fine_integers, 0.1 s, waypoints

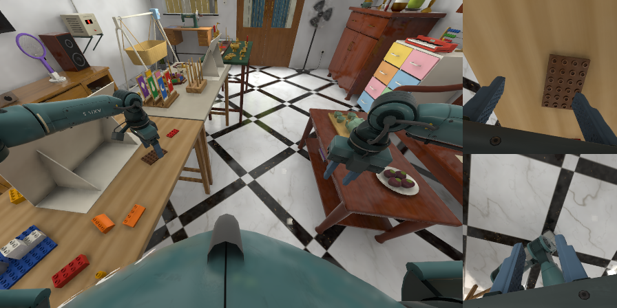R 358 -307 145, 0 0 -100, -45 -89 0, 39. L 562 302 70, 0 -1 -100, 63 78 0, 86. Base. Head -1 46. Camera 110 -2 506, 69 -2 -72, -3 -100 0
35791,-30724,14537,30540,-7228,-63,3856,56232,30150,6999,10465,29579,-75,8556,0,0,0,-258,8036

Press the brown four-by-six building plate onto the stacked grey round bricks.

35844,-30646,14450,30642,-7252,-139,3856,61675,31005,6428,9053,30015,61,8456,-1,2,0,-258,8036
